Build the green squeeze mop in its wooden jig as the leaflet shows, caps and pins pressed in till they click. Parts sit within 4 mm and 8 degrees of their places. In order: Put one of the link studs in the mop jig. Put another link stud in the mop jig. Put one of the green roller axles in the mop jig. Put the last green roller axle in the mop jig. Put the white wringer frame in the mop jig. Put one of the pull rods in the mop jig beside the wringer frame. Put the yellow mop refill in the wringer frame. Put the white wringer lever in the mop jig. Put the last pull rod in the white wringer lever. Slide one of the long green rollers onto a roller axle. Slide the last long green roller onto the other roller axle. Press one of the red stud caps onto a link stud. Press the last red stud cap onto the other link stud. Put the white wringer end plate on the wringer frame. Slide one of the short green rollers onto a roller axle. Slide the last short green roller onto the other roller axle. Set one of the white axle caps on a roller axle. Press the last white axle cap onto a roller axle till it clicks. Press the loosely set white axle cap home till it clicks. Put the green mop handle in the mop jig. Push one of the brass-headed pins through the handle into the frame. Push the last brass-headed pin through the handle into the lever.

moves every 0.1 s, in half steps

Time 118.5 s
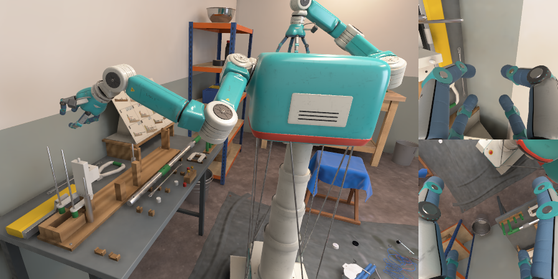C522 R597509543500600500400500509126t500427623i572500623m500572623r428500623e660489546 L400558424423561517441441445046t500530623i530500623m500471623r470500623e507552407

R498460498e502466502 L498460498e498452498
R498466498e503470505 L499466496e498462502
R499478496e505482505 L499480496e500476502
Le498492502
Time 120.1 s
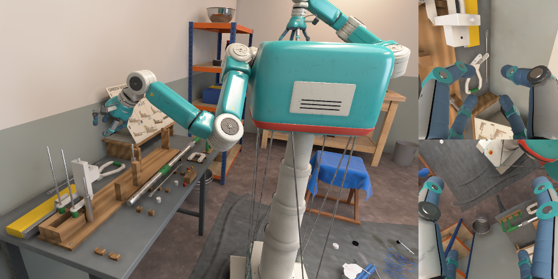C522 R596502543500600500400500509126t500427623i572500623m500572623r428500623e660481546 L418573440436576514430451448046t500530623i530500623m500471623r470500623e515566419

L565578557496502479500e534534527
L563578556496502479500e531534530
L563576556496502479500e531534532
L565576557496502479500e530532534
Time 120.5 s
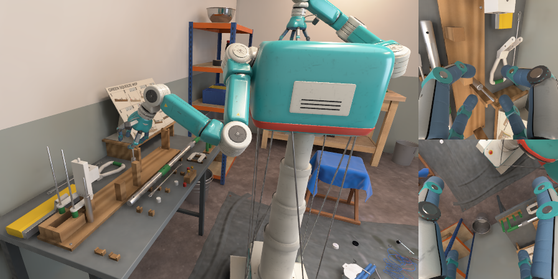C522 R596502543500600500400500509126t500427623i572500623m500572623r428500623e660481546 L433590453449585512422461451046t500530623i530500623m500471623r470500623e523573425

L565576557496502479500e529526530
L563576556496502479500e527522529
L563574556496502479500e525522531
L561572554498502479500e517510515
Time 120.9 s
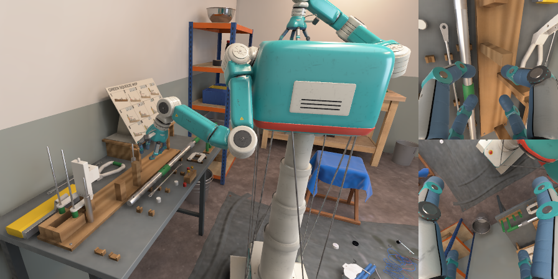C522 R596502543500600500400500509126t500427623i572500623m500572623r428500623e660481546 L448607465463592509417471453046t500530623i530500623m500471623r470500623e531578431

L556566549497502481500e503496492
L549558542497502483500e491490484
L540550536499502486500e492500499
L535542529498500487500e499512516
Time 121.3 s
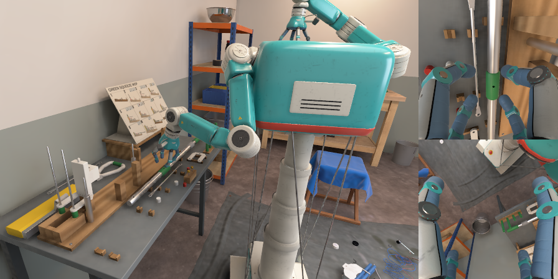C522 R596502543500600500400500509126t500427623i572500623m500572623r428500623e660481546 L459621475475597507413481454046t500530623i530500623m500471623r470500623e531576429

L528532523498500491500e497512514
L519522516499502494500e494508509
L509510506
L502502500500500498500
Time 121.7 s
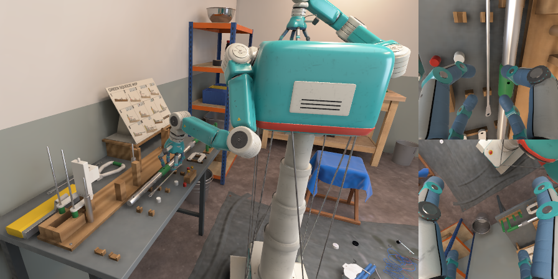C522 R596502543500600500400500509126t500427623i572500623m500572623r428500623e660481546 L464626479480598507412485455046t500530623i530500623m500471623r470500623e532577430

hold
hold
Lt500493500i491500500m500508500r508500500
Lt500489500i487500500m500512500r512500500
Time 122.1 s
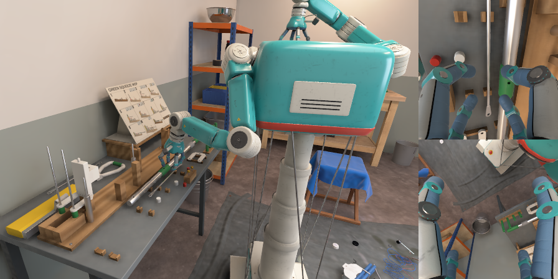C522 R596502543500600500400500509126t500427623i572500623m500572623r428500623e660481546 L464626479480598506412485455044t500529623i529500623m500472623r471500623e532577431

Lt500489501r512500500
Lt500496501i494500500m500505500r506500500
Lt500496500i497500499m500504500r504500500
Lt500492496i487500494m500512495r512500495
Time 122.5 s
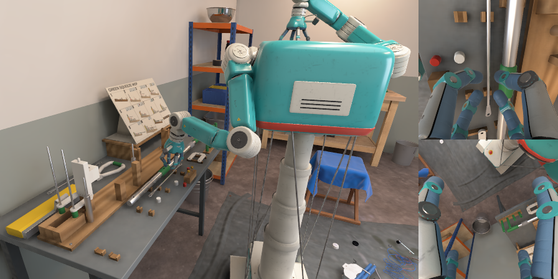C522 R596502543500600500400500509126t500427623i572500623m500572623r428500623e660481546 L464626479480598506412485455025t500519624i518500624m500481623r481500623e532577431

Lt500497500i499500500m500502500r502500500
Lt500493497i490500495m500509495r510500495
Lt500502502i505500502m500496502r496500502
hold
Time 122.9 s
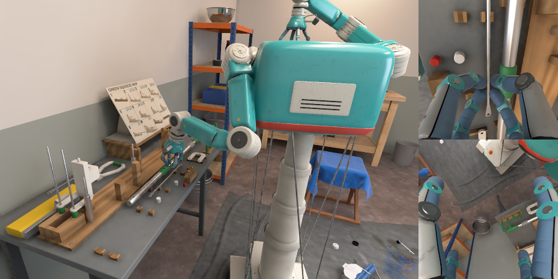C522 R596502543500600500400500509126t500427623i572500623m500572623r428500623e660481546 L464626479480598506412485455011t500513621i511500620m500489620r489500620e532577431

Lt500504502i506500503
L498508500
L494524501t500501500
L490538500500500502500
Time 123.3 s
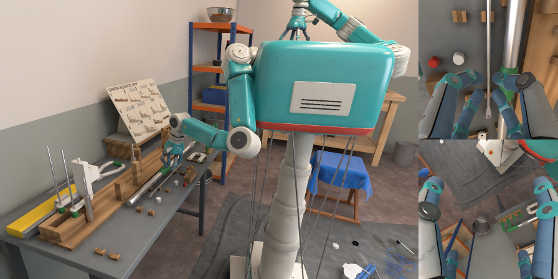C522 R596502543500600500400500509126t500427623i572500623m500572623r428500623e660481546 L464629480480598506412485455019t500517623i516500623m500484623r484500623e531578431

L486548499498500502500
L488548500
L489542502
L492534501
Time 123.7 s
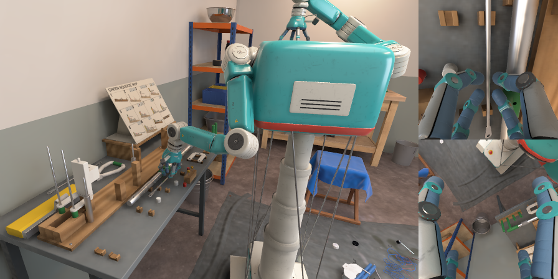C522 R596502543500600500400500509126t500427623i572500623m500572623r428500623e660481546 L461639480479598505412484455019t500517623i516500623m500484623r484500623e530580434

L492526499e497514518
L496516499
L498506500
hold
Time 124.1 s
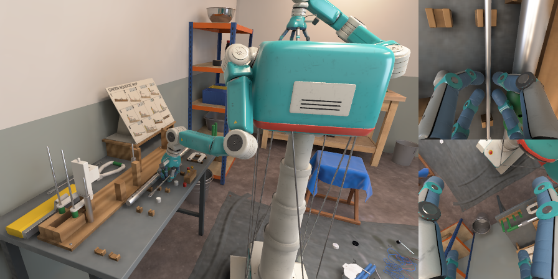C522 R596502543500600500400500509126t500427623i572500623m500572623r428500623e660481546 L460643480479598505412484455019t500517623i516500623m500484623r484500623e530581435

hold
hold
Lt500495500i495500500m500505500r505500500
hold
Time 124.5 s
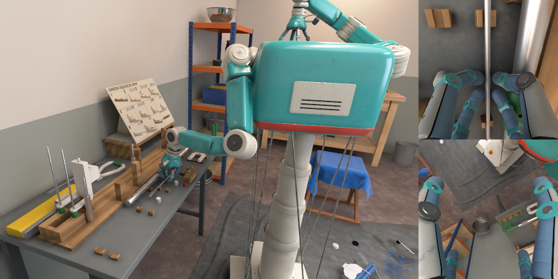C522 R596502543500600500400500509126t500427623i572500623m500572623r428500623e660481546 L460643480479598505412484455018t500516623i516500623m500484623r484500623e529581435

Lt500495500i495500500m500505500r505500500
Lt500495500i494500500m500505500r505500500
Lt500495500i499500500m500500499r505500500
Lt500498499i496500498m500504498r503500498
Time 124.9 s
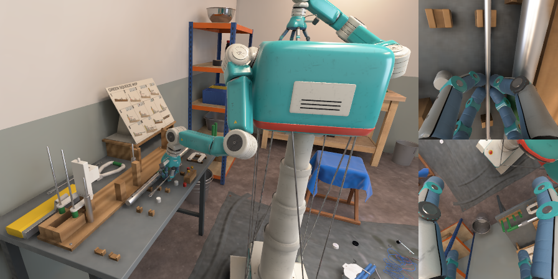C522 R596502543500600500400500509126t500427623i572500623m500572623r428500623e660481546 L460643480479598505412484455010t500511624i513500624m500487624r489500624e529581435

Lt500495497i491500495m500509495r508500495
Lt500497497i492500496m500508496r506500496
Lm500507497r505500497
hold
